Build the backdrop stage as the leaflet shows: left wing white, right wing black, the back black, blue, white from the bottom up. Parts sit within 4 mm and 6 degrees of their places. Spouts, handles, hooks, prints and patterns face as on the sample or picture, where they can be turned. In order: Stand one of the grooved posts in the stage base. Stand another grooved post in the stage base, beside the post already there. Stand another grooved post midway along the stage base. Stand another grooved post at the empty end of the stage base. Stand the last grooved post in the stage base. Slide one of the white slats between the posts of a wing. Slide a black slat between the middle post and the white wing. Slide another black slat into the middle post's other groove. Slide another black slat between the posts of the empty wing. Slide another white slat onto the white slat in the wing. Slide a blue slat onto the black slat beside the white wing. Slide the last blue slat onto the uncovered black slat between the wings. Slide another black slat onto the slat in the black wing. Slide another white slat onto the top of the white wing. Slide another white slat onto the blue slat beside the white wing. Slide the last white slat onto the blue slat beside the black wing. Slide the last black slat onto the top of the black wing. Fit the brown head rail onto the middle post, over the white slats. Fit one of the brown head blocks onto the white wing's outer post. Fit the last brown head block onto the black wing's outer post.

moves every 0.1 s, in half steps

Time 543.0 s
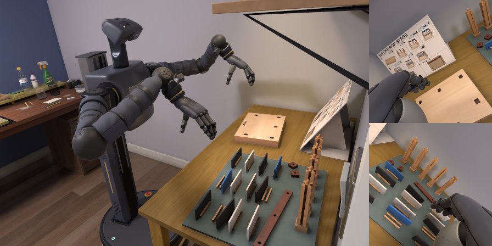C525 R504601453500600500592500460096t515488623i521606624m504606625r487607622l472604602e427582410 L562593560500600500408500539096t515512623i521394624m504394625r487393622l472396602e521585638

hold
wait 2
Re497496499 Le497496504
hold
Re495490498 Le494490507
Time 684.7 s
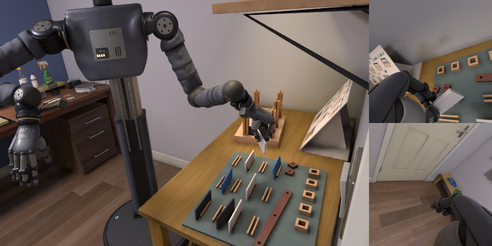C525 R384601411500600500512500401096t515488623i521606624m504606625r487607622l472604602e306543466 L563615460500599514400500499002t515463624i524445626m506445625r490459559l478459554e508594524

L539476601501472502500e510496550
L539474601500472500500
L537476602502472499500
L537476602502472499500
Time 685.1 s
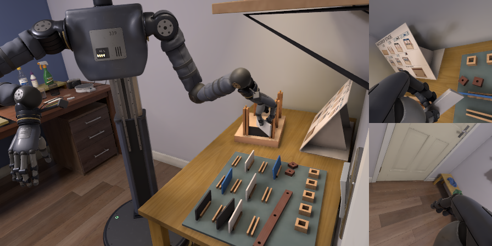C525 R384601411500600500512500401096t515488623i521606624m504606625r487607622l472604602e306543466 L571610483497599514402500479002t515463624i524445626m506445625r490459559l478459554e510593535

L537478602502472499500
L537480602502470499500e504492538
L535480603500470500500e506490537
L537480602500474500500
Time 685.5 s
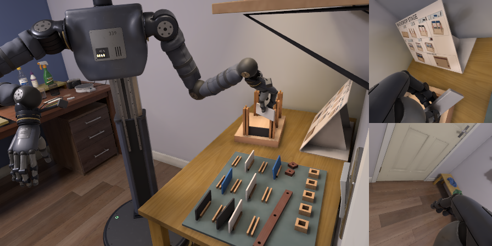C525 R384601411500600500512500401096t515488623i521606624m504606625r487607622l472604602e306543466 L579605505494599513409500458002t515463624i524445626m506445625r490459559l478459554e510591543

L537480602502478499500
L536482605502480499500
L536484605502480499500
L536486605502478499500e512484534
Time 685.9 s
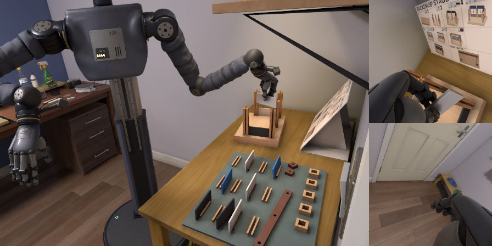C525 R384601411500600500512500401096t515488623i521606624m504606625r487607622l472604602e306543466 L587601528492599512417500444002t515463624i524445626m506445625r490459559l478459554e511589550

L538488604502476499500e515482533
L536492605500476500500e513484527
L534494606500476500500e514484525
L534496606502476499500e517482523
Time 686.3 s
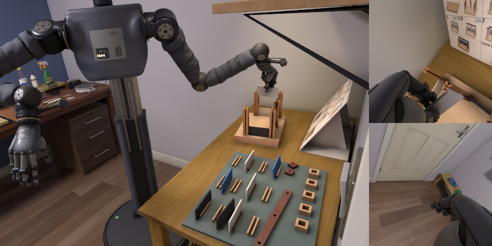C525 R384601411500600500512500401096t515488623i521606624m504606625r487607622l472604602e306543466 L595599550490599510429500430002t515463624i524445626m506445625r490459559l478459554e514585556

L534496606502474499500e521478521
L536496605502474499500e525476519
L535498603502474499500e529474520
L531498594502474499500e529474515
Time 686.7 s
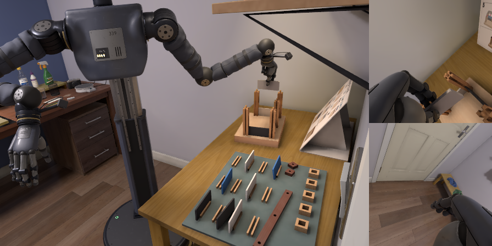C525 R384601411500600500512500401096t515488623i521606624m504606625r487607622l472604602e306543466 L602599573488599508444500417002t515463624i524445626m506445625r490459559l478459554e520580561

L527500580502476499500e527474511
L522506565502482499500
L517514550502490499500
L510524531
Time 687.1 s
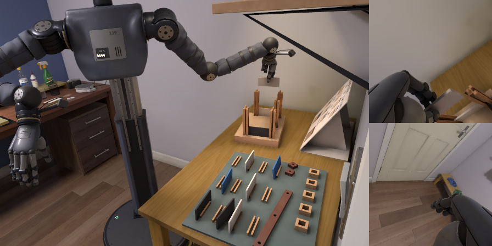C525 R384601411500600500512500401096t515488623i521606624m504606625r487607622l472604602e306543466 L607600588487599506455500411002t515463624i524445626m506445625r490459559l478459554e525575563

L504528514
L500520504
hold
hold
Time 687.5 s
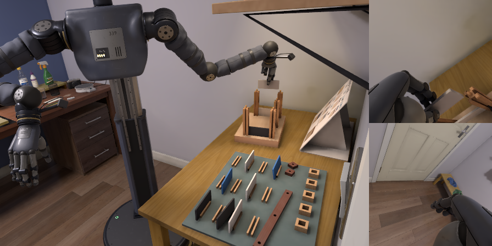C525 R384601411500600500512500401096t515488623i521606624m504606625r487607622l472604602e306543466 L607604590487599507456500410002t515463624i524445626m506445625r490459559l478459554e524576563

hold
L503512501
L505524502
L503524501
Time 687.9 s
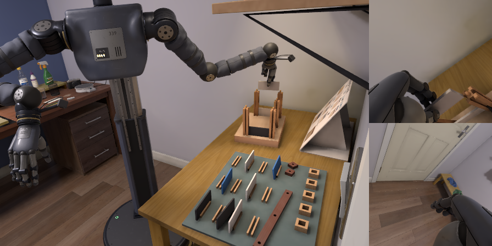C525 R384601411500600500512500401096t515488623i521606624m504606625r487607622l472604602e306543466 L608607590487599507455500410002t515463624i524445626m506445625r490459559l478459554e524576562

L502520499502500499500
L500518500
L500514500
L500508500
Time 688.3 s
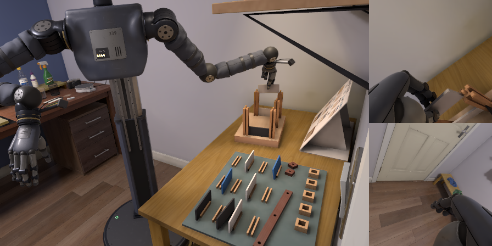C525 R384601411500600500512500401096t515488623i521606624m504606625r487607622l472604602e306543466 L608611590487599508456501410002t515463624i524445625m506445625r490459559l478459554e523577561

hold
hold
hold
L504522498503502505500
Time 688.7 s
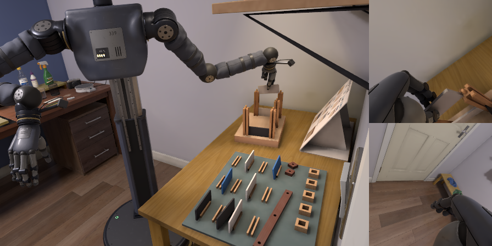C525 R384601411500600500512500401096t515488623i521606624m504606625r487607622l472604602e306543466 L608611590487599508455501410002t514463624i524445625m506445625r490459559l478459554e523577561

L503544496505506506500
L504560498
L502570499502502499500
L500568500t501494498m500502499r500499499
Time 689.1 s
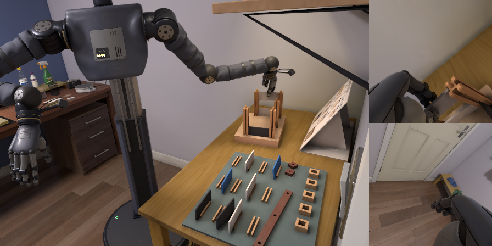C525 R384601411500600500512500401096t515488623i521606624m504606625r487607622l472604602e306543466 L609623590485598511453502412002t515463624i524445625m506446625r490459559l478459554e523579559

L500562500
L500546500
L500528500
L500512500
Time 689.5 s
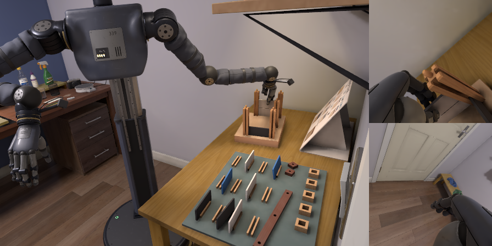C525 R384601411500600500512500401096t515488623i521606624m504606625r487607622l472604602e306543466 L609634590485598511453503412002t515463624i524445625m506445625r490458559l478459553e523579557

hold
hold
Lt501497499i499502499m500501499
L500498500t499500500i500501500m500501500
Lt500502500i500498500m500499500
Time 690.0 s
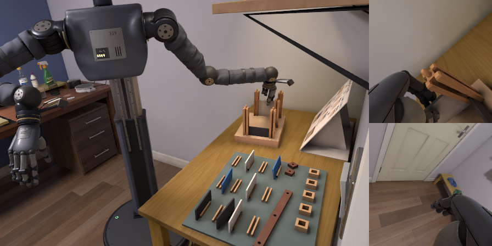C525 R384601411500600500512500401096t515488623i521606624m504606625r487607622l472604602e306543466 L609634590485598511453503412004t515464624i524445626m506445625r490458559l478459553e523580557

L500494500t500503500i500497500m500497500
L498478501t500504500i500496500m500496500
L498456501t500507500i500491500m500491500r500500502l500500501
L500428500t500507500i500491500m500491500r500500503l500500503
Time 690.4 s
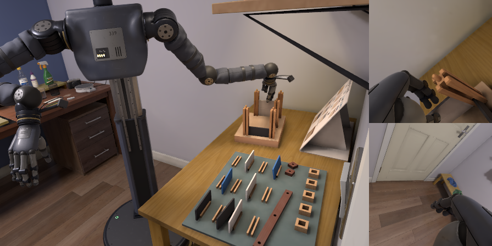C525 R384601411500600500512500401096t515488623i521606624m504606625r487607622l472604602e306543466 L609627590485598511453503412016t514469624i524438625m506438625r490458560l478459554e523579558

L500406500m500493500r500500504e504486522
L501400497e508482523
L500406491r500500502l500500502
L503430474500502500500r500500502
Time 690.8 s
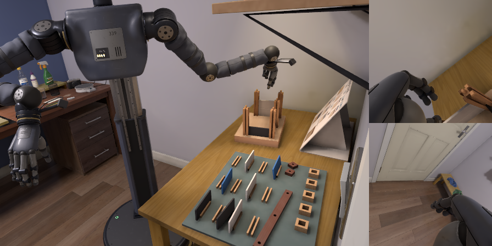C525 R384601411500600500512500401096t515488623i521606624m504606625r487607622l472604602e306543466 L609606589486598511453503412024t515473624i524433626m506433625r490458563l478459557e524576562

L504456456500508500500
L504478443499518503500l500501501
L506492433499528503500r500501501
L506504418498534501500
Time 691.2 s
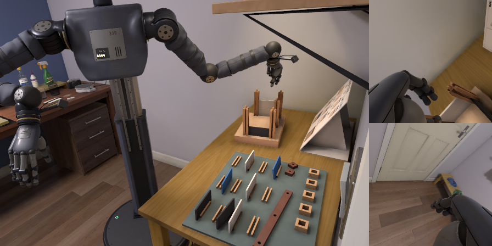C525 R384601411500600500512500401096t515488623i521606624m504606625r487607622l472604602e306543466 L610602575487598513439502421024t515473624i524433626m506433625r490459565l478460558e524577560

L505512403498538501500r500501501l501500501
L505518394498538501500r500501501l501500501e491514485
L506520391498538501500e492512484
L502522391497538499500l500501501e493514481
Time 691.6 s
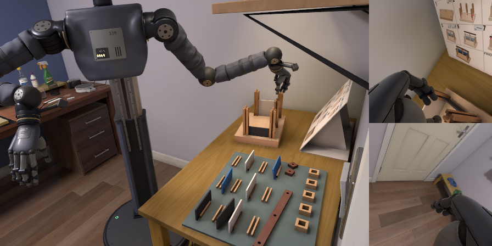C525 R384601411500600500512500401096t515488623i521606624m504606625r487607622l472604602e306543466 L611606552490598516419501441024t515473624i524433626m506433625r490460566l479460559e522580556

L498522393497538499500e492514479
L494524397498536501500e493512481
L490526399498536501500e493512481
L486530399498538501500e490512483
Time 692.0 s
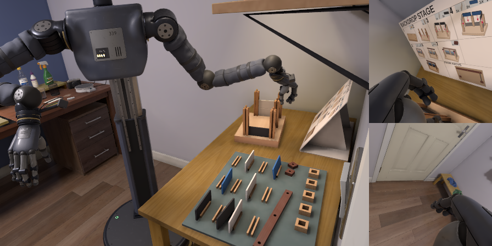C525 R384601411500600500512500401096t515488623i521606624m504606625r487607622l472604602e306543466 L610612530495598517406501466024t515473624i524433626m506433625r490460566l478461560e521583552

L484530399498538501500e491512485
L479534399496538500500e491512485
L474536402496538500500
L466538403498538501500
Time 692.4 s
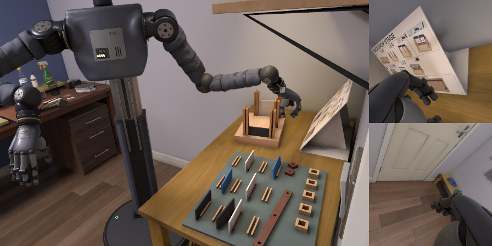C525 R384601411500600500512500401096t515488623i521606624m504606625r487607622l472604602e306543466 L605619508499599516400500494024t515473624i524433626m506433625r490460566l478461560e519586549

L459540407498538501500
L454544411498536501500
L449548415498536501500
L448548416498538501500
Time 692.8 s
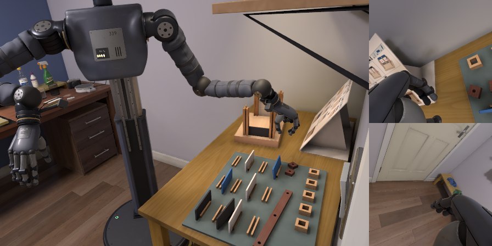C525 R384601411500600500512500401096t515488623i521606624m504606625r487607622l472604602e306543466 L594629488503599516402500522024t515473624i524433626m506433625r490460566l478461560e515589545

L447548419497536499500
L450544426498534501500
L456540434498532501500e497502493
L471526452498526501500e502498499
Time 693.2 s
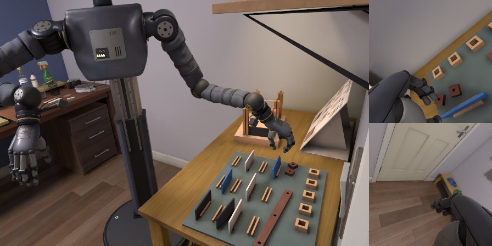C525 R384601411500600500512500401096t515488623i521606624m504606625r487607622l472604602e306543466 L584638473507599514411500546024t515473624i524433626m506433625r490460566l478461560e512590543

L482518471498520501500e504498503
L485518478
L486520480
L491512486498500501500
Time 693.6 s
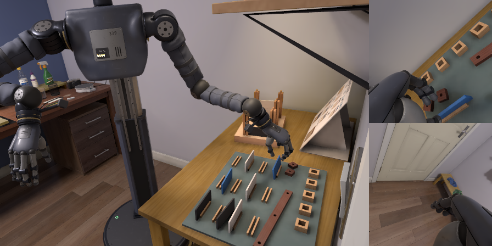C525 R384601411500600500512500401096t515488623i521606624m504606625r487607622l472604602e306543466 L581642468507599513414500551024t515473624i524433626m506433625r490460566l478461560e512591542

hold
L500500500
hold
L498502501t500496500i500505500m500504500
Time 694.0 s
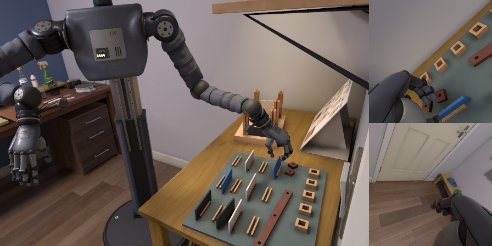C525 R384601411500600500512500401096t515488623i521606624m504606625r487607622l472604602e306543466 L581643468507599512414500551024t515473624i524433626m506433625r490460566l478461560e512591541

L498512501t500495500i500506500m500505500
L498526501i500506500m500505500
L498538501t500496500i500506500m500505500
L498542501502502499500t500496500i500506500m500505500
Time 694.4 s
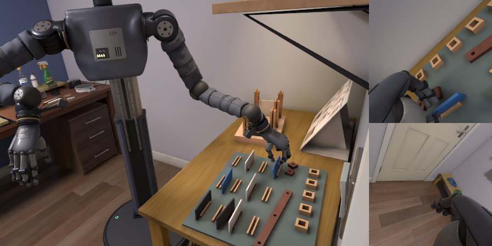C525 R384601411500600500512500401096t515488623i521606624m504606625r487607622l472604602e306543466 L581649468507599513414500551011t515467624i524441626m506440625r490460566l478461560e511592541

L498534501t500496500i500506500m500505500
L501522502499500498500t500496500i499506500m500505500
L498512501t500496500i499501499m500505500
Lt500496500i499501499m500503500
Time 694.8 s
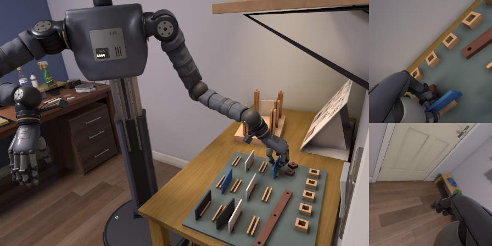C525 R384601411500600500512500401096t515488623i521606624m504606625r487607622l472604602e306543466 L581653468508599512414501552004t515463625i524444626m506444626r490460566l478461560e510592539

Lt500499500i499505499m500502499
L499502503t501496498i499508498m500504497r500499499l500499498
L499498503t501495498r500500497l501500497
L499484503l501500497
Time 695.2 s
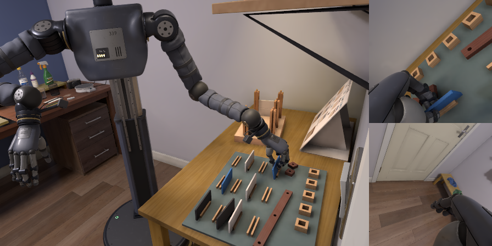C525 R384601411500600500512500401096t515488623i521606624m504606625r487607622l472604602e306543466 L581653468508599512414501552003t515463624i524445626m507445625r490460564l479461558e510592539

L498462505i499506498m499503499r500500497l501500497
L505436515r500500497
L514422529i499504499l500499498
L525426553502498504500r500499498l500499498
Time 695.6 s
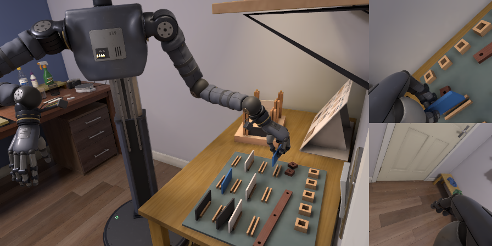C525 R384601411500600500512500401096t515488623i521606624m504606625r487607622l472604602e306543466 L583639473508599512414501552002t515463624i524447626m506445625r491460561l479460555e512590544

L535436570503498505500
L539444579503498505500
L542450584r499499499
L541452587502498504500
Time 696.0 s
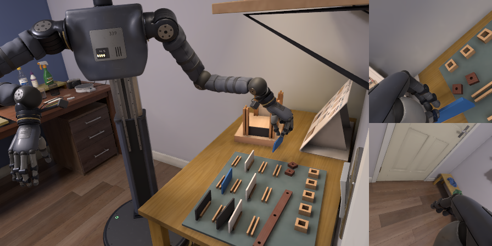C525 R384601411500600500512500401096t515488623i521606624m504606625r487607622l472604602e306543466 L591627490505599514414497550000t515460623i524449625m506447624r490459560l479460554e516584556

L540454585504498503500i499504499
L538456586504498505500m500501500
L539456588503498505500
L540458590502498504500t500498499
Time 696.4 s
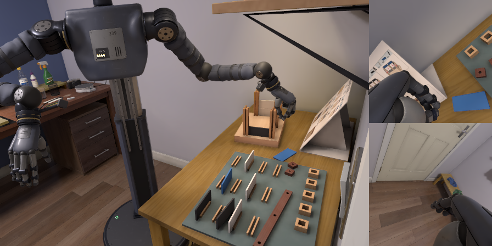C525 R384601411500600500512500401096t515488623i521606624m504606625r487607622l472604602e306543466 L600617509501599516413493549000t515459623i523450625m506448624r490459559l479460554e519577566

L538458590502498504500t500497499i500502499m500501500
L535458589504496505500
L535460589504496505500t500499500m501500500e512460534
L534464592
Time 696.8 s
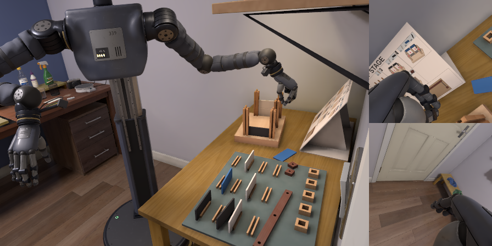C525 R384601411500600500512500401096t515488623i521606624m504606625r487607622l472604602e306543466 L607608529498598518412489547000t515460623i524450625m506449624r490459559l479460554e521569574

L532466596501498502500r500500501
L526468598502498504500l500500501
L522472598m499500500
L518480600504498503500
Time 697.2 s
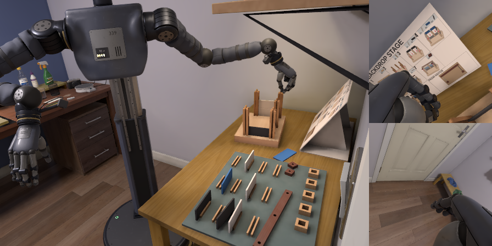C525 R384601411500600500512500401096t515488623i521606624m504606625r487607622l472604602e306543466 L613602550496598518412487546000t515460623i524450625m506448625r490459560l478460555e521562581

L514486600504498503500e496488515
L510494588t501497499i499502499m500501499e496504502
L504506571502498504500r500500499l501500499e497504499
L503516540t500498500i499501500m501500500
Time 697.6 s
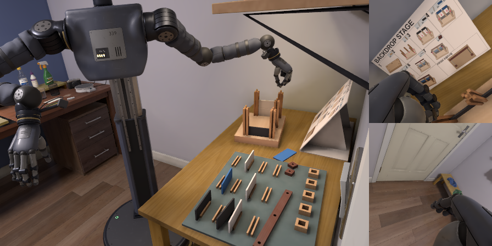C525 R384601411500600500512500401096t515488623i521606624m504606625r487607622l472604602e306543466 L615602568493598520412485545000t515459623i523450625m506449624r490459560l479460554e521561582

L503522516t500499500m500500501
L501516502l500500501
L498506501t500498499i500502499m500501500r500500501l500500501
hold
